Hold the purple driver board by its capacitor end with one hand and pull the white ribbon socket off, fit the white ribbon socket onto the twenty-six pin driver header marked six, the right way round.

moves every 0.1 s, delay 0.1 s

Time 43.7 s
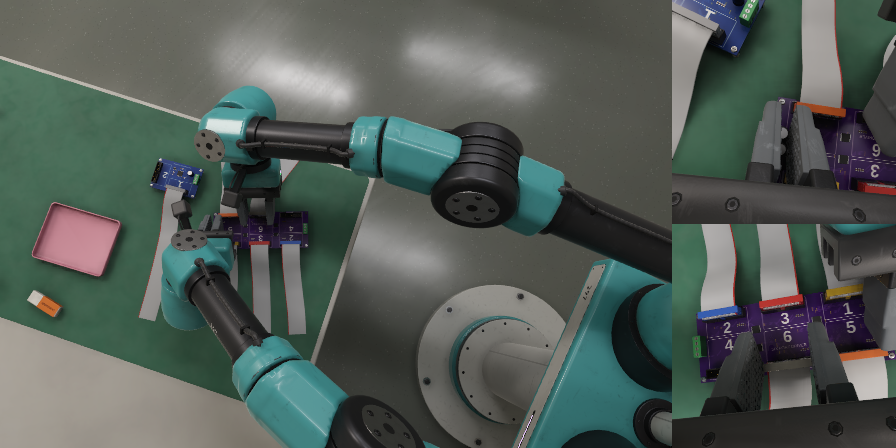C579 R466726294501571429400501499037 L445732294499571570600499502009

R500504500
R500504500
hold
hold
hold
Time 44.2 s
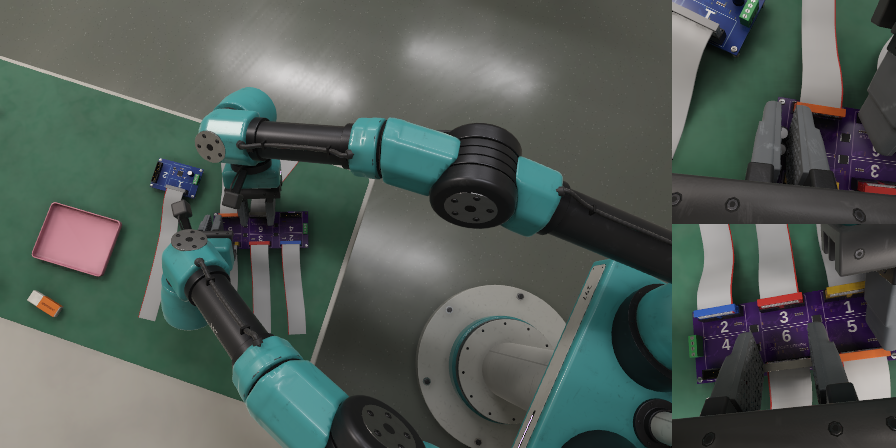C579 R466728294501571429400501499037 L445732294499571570600499502009

R500503500
R500504500
R500507500
R500510499
R500511499
R500512499
R500512498
hold
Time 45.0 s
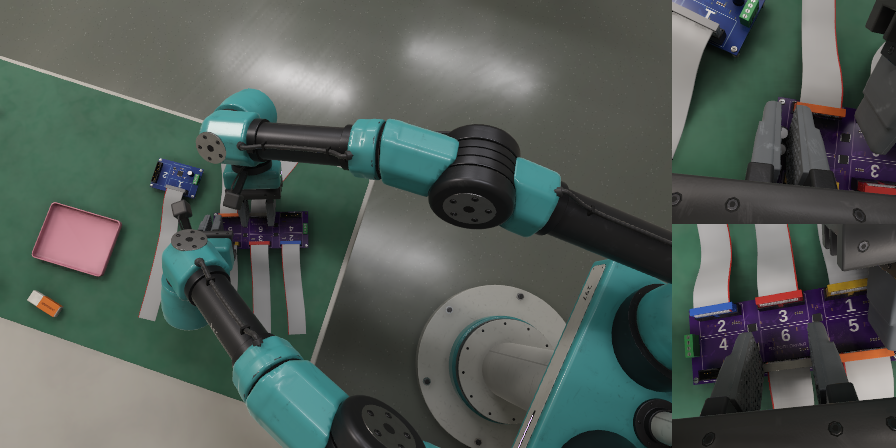C579 R466729294501570429400501499037 L445732294499571570600500502009

hold
R500509499
R500505499
R500502500
R500500500
R500498500
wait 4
R500500500500500500511 L500501500500500500510
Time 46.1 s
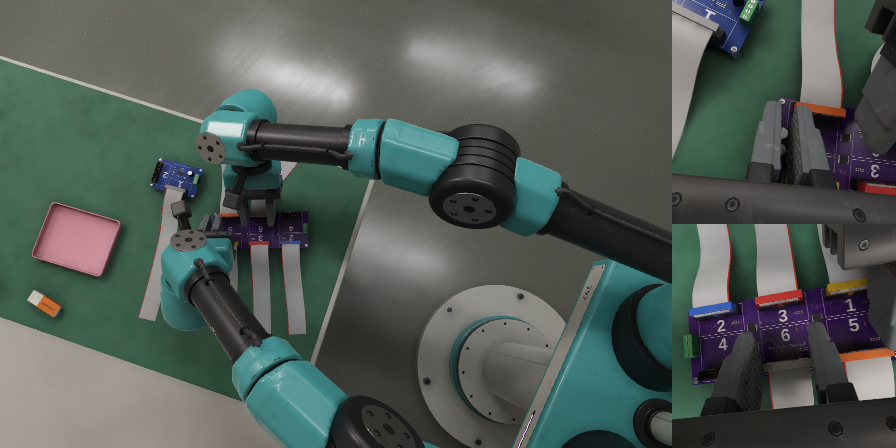C579 R466729294501571429400501499037 L445732294499571570600499502009

hold
hold
hold
R500499501 L500499500
R500489504 L500492499
R500478508 L500484497500500500531
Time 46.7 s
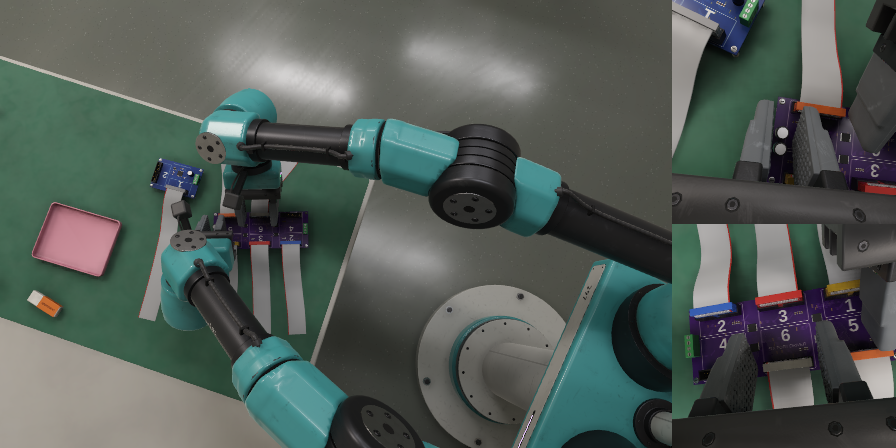C579 R466729294501571429400501499048 L445732294499571570600499502019

R500468514500500500503 L500477495
R500464520 L500473493
R500465523 L500468492
R499471523 L500466491
R500484514 L500469491
